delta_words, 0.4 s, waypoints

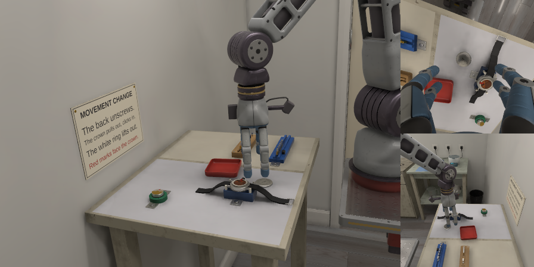R 96 348 771, 0 100 0, -7 0 -100, 105, tips 18 -60 147, 18 60 147, -18 61 147, -18 -61 147. Camera 417, -3 33 94, 100 9 0

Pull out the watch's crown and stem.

R left 6 down 3 near 1 cw 30 close 25t500510500i500482498m500484500r500518499
